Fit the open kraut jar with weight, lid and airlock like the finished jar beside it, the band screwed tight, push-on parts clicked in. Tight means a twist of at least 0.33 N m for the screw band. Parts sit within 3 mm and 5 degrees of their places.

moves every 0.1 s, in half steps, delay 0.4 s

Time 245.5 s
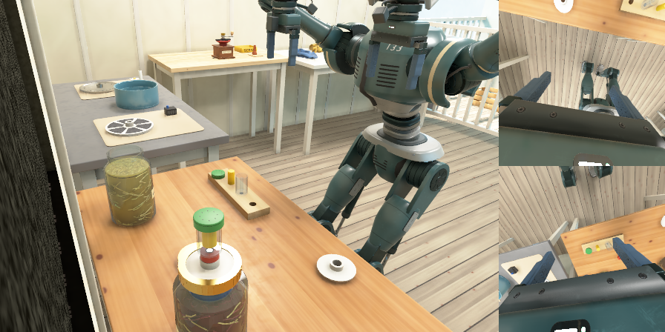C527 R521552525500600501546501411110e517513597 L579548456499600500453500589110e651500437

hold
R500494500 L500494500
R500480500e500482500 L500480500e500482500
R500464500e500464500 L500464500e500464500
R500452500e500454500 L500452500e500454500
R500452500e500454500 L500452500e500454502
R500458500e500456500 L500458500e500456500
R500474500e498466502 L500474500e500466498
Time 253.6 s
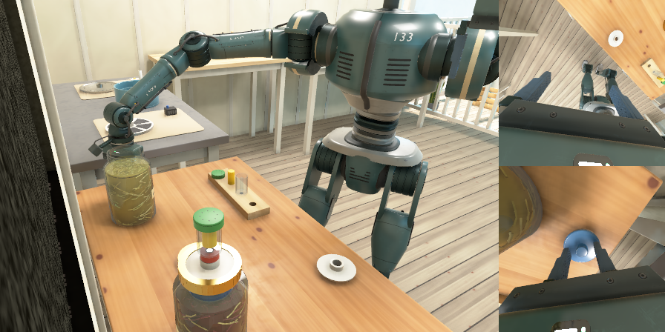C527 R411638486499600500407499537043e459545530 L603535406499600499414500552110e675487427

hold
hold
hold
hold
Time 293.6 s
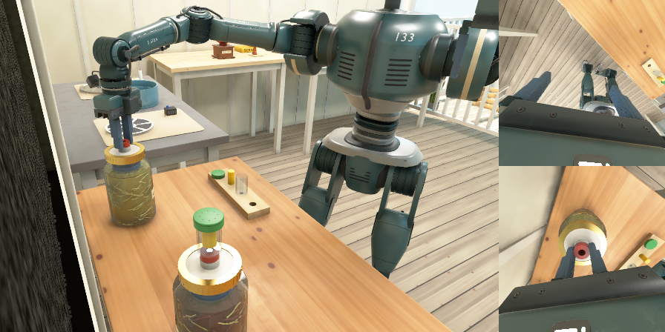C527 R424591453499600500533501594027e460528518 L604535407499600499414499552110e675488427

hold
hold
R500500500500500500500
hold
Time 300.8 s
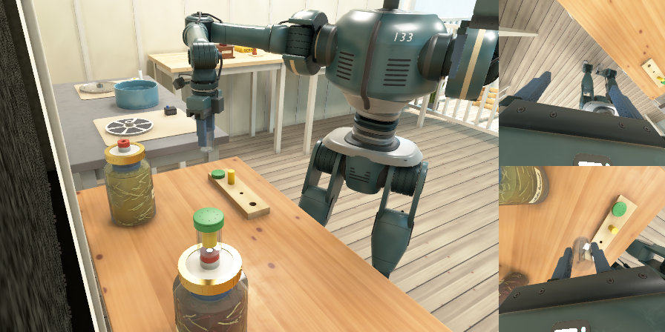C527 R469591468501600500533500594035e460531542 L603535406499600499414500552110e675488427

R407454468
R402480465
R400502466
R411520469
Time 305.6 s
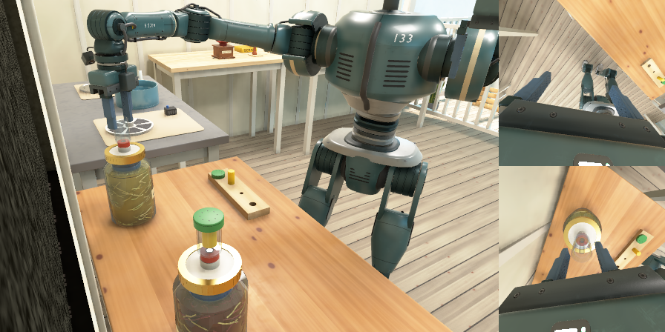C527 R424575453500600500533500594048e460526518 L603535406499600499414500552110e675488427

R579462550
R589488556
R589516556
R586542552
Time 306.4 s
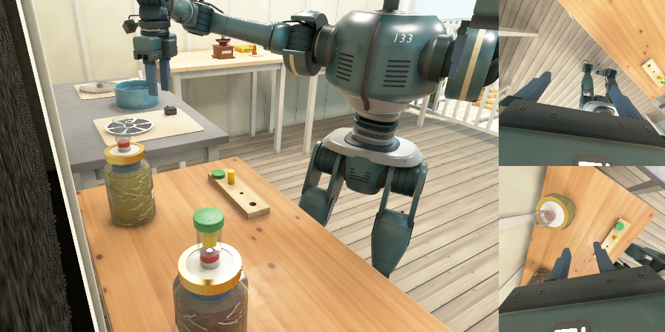C527 R450564469499600500533500594043e461526541 L603535406499600499414500552110e675488427

R560584538
R558586536
R555586533
R555588533
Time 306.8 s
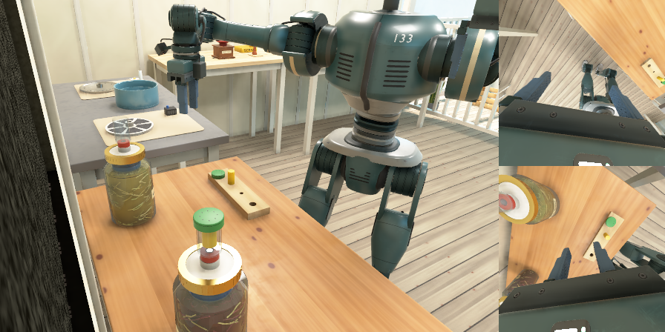C527 R464580477500600500533500594043e462533551 L603535406499600499414500552110e675488427

R552590531
R550592530
R545592527
R535582521
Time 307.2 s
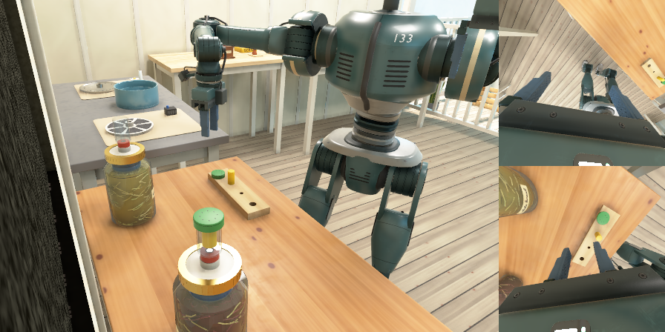C527 R478600485500600500533500594043e465538558 L603535406499600499414500552110e675488427

R524566515
R512538508e495500489
hold
hold
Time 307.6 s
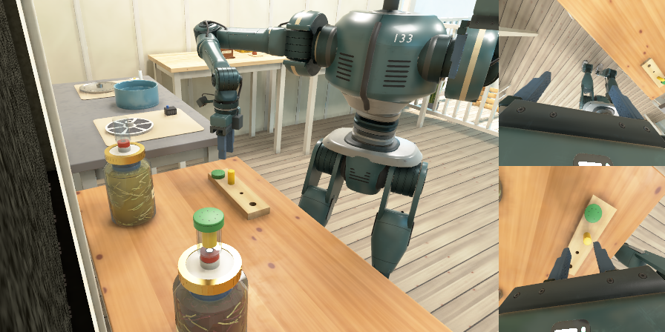C527 R486617490500600500533500594043e465541559 L603535406499600499414500552110e675488427

hold
R500510500
R502524502
R502530502
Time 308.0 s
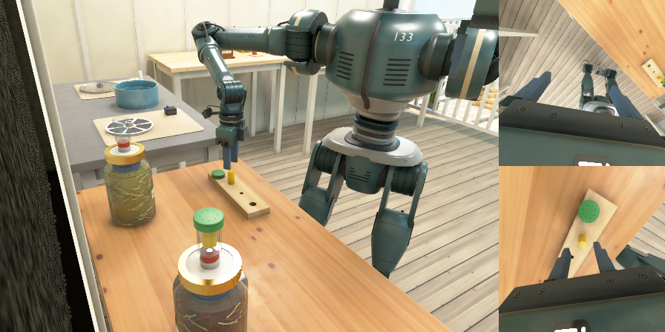C527 R487621491500600500533500594043e464541557 L603535406499600499414500552110e675487427

R500524500
R500514500
hold
hold
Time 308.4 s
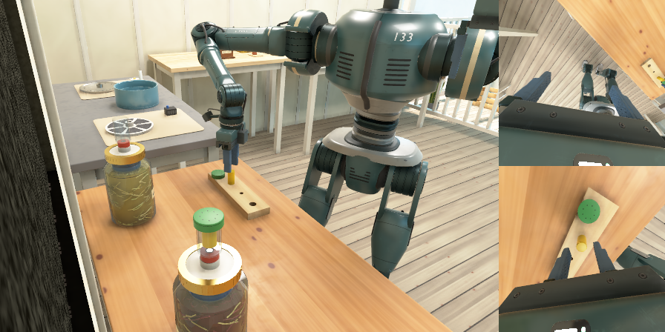C527 R488625491500600500533500594043e464541556 L603535406499600499414500552110e675487427

R500500500500500500473
hold
hold
hold
hold
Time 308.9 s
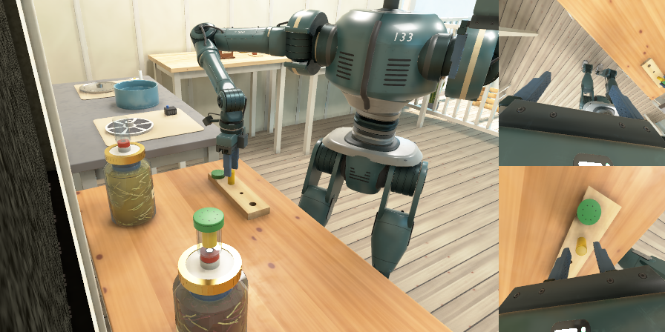C527 R488627491500600500533500594042e463542555 L603535406499600499414500552110e675487427

hold
hold
R500500500500500500493
R500500500500500500504
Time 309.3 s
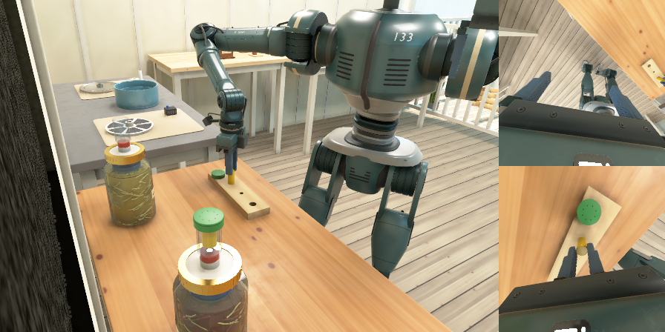C527 R488627491500600500533500594020e463542555 L603535406499600499414500552110e675487427

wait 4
R500476500
R498452498
R488434492
R476426485
R462420478
R453416472
R448416469
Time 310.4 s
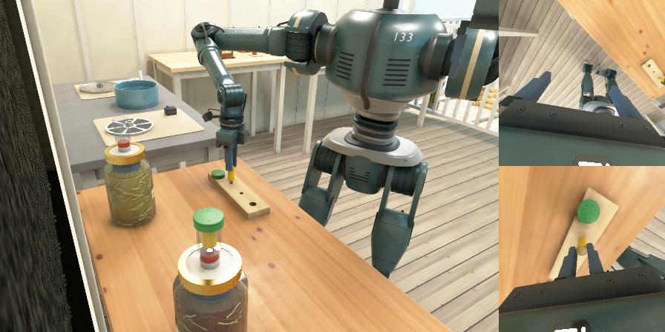C527 R487621491500600500533500594020e465540558 L603535406499600499414500552110e675487427

R445418467
R445418465
R445420467
R443418466
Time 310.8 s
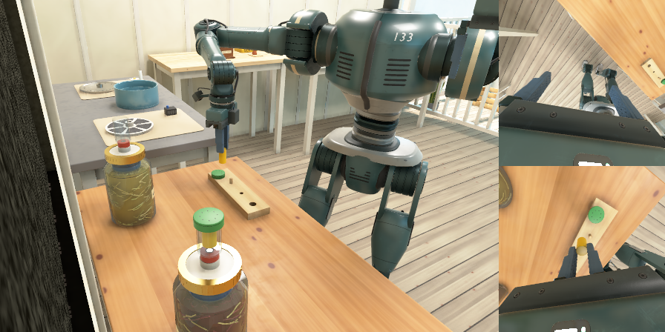C527 R479604486500600500533500594020e465538558 L603535406499600499414500552110e675487427

R445420465e490476465
R442420464e491468459
R441422464
R438426463
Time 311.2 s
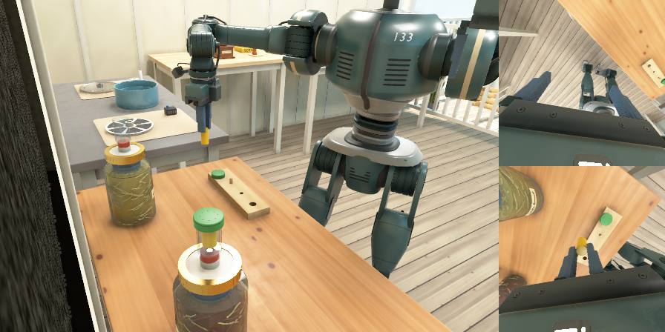C527 R467586479500600500533500594020e463535553 L603535406499600499414500552110e675487427

R435430459
R431440456
R423452452
R417476449
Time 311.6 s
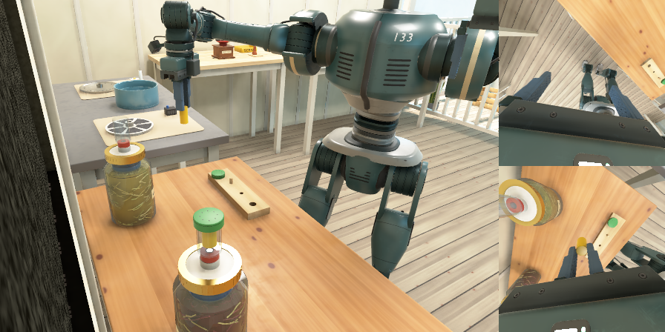C527 R455570472501600500533500594020e461529543 L603535406499600499414500552110e675488427

R414500448
R422518454
R441524464
R465518481
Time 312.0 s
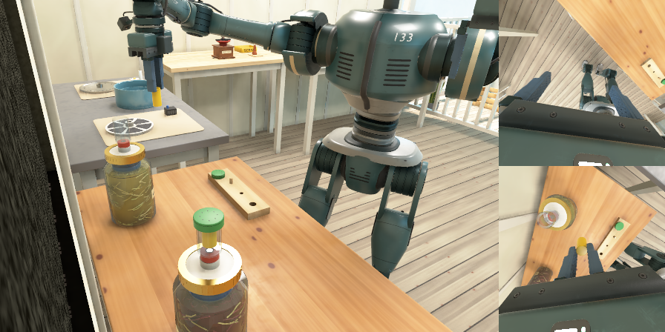C527 R440557462501600500533499594020e460523529 L603535406499600499414500552110e675488427

hold
hold
R500502500
R500504498
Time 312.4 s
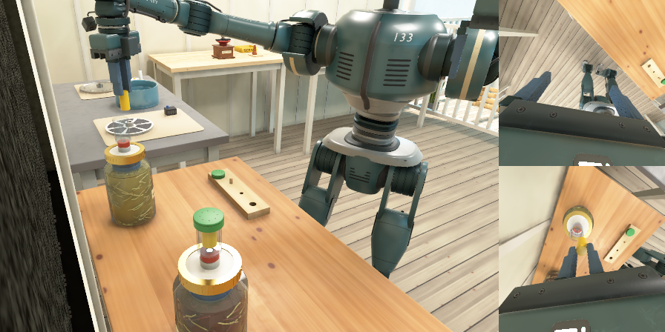C527 R425560454501600500533499594020e461523516 L603535406499600499414500552110e675488427

R500520498
R498534498
R498542498
R498540498
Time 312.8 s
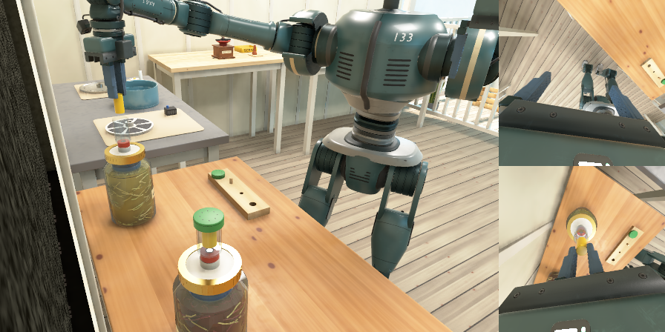C527 R424561454500600500533500594020e461523516 L603535406499600499414500552110e675488427

R500540500
R500536500
R500522500
hold
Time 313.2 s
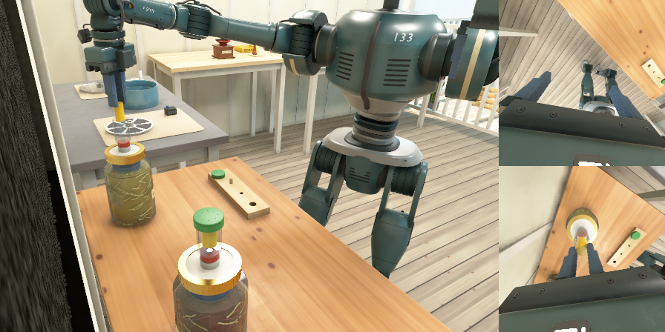C527 R424568453500600500533500594020e460526517 L603535406499600499414500552110e675488427

hold
R500502500500500500510
R500502500500500500508
hold
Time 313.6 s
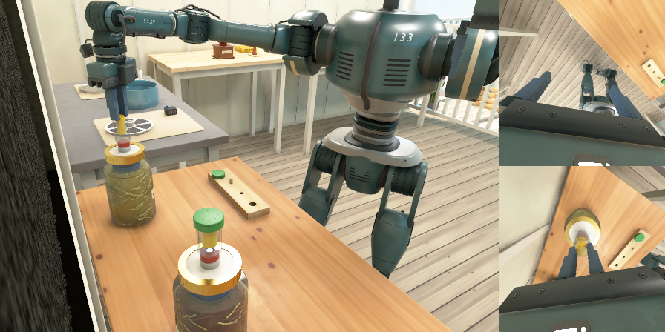C527 R424574453500600500533500594020e460528518 L603535406499600499414500552110e675488427

R500502502
R500500502
R500490502
R503476503500500500537
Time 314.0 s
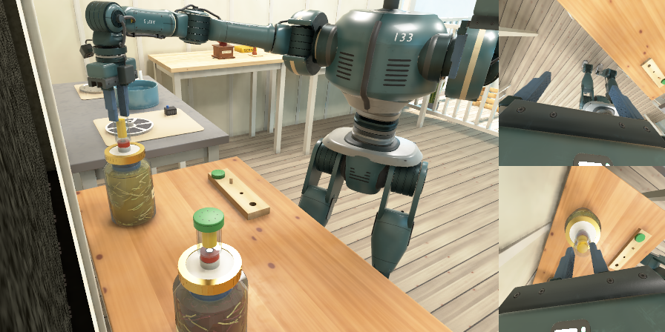C527 R424574453500600500533500594028e460528518 L603535406499600499414500552110e675488427

R513456511
R529442526
R550446548e498482564
R568460564
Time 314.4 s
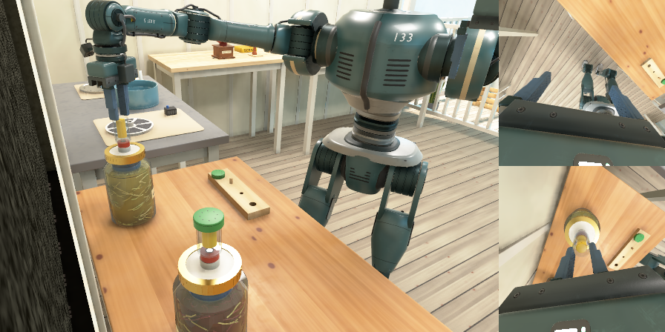C527 R424571454500600500533500594028e460528518 L603535406499600499414500552110e675488427

R576492573
R576522573
R571550568
R566568563
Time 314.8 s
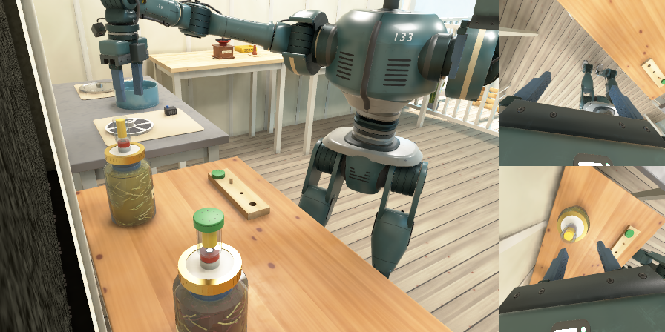C527 R436561464499600500533500594065e460525530 L603535406499600499414500552110e675487427

R560580558
R555586551
R552590548
R550594546
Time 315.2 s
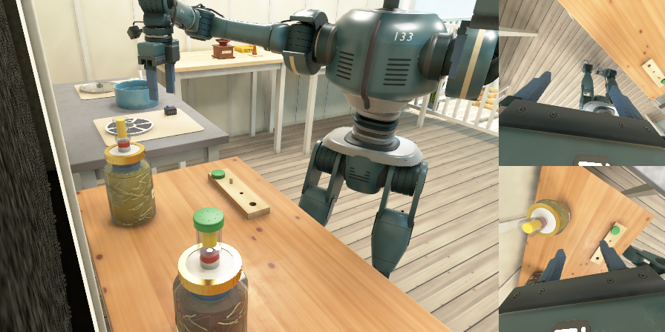C527 R449570476499600500533500594065e461531548 L603535406499600499414500552110e675487427

R547594545
R545596543
R542594542
R542596540
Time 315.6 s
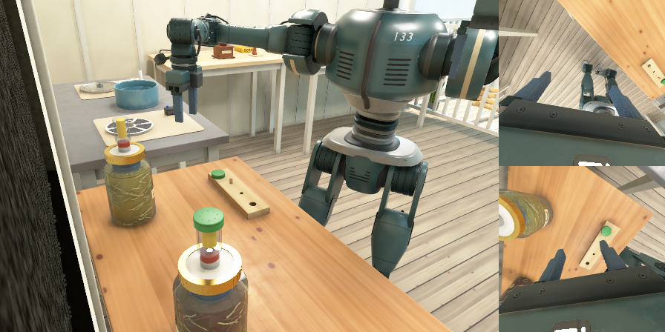C527 R460588487500600500533500594065e466537561 L603535406499600499414500552110e675487427

R541596538
R539596534e509508510
R529588528
R521574520
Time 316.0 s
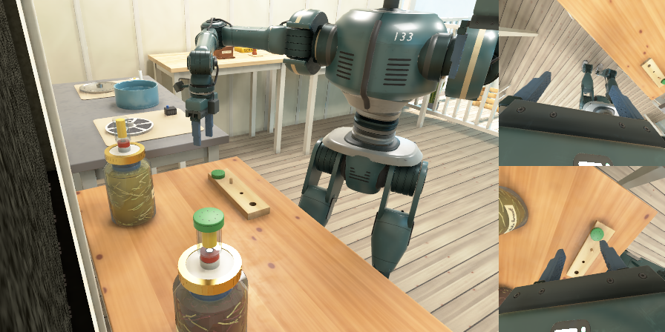C527 R470608496500600500533500594065e470539569 L603535406499600499414500552110e675487427

R510542510
hold
hold
hold
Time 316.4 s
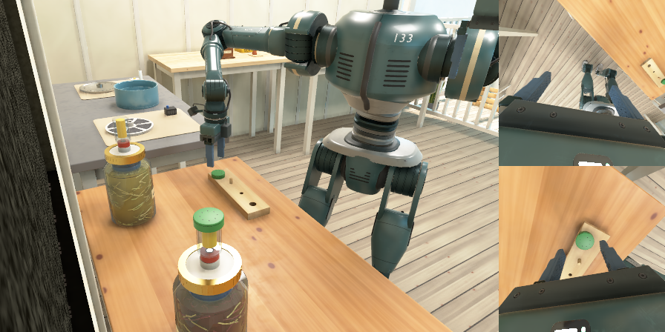C527 R477628502500600500533500594065e470541569 L603535406499600499414500552110e675488427

hold
R500514500
R500530498
R500536500
R500530500
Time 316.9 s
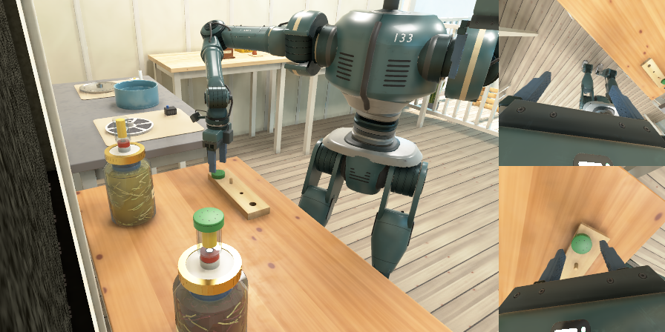C527 R477629502500600500533500594065e470541569 L603535406499600499414500552110e675488427

R502518500
hold
hold
R500500500500500500466
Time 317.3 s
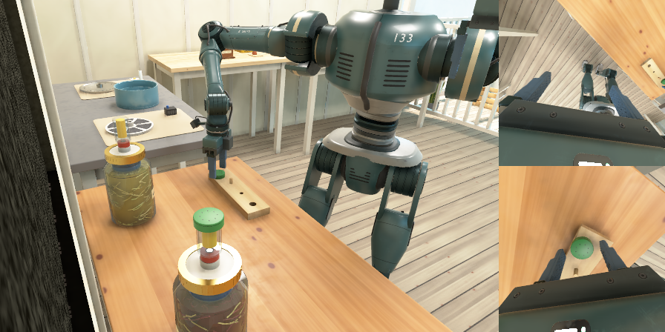C527 R477636502500600500533500594065e468542566 L603535406499600499414500552110e675488427

hold
hold
hold
hold
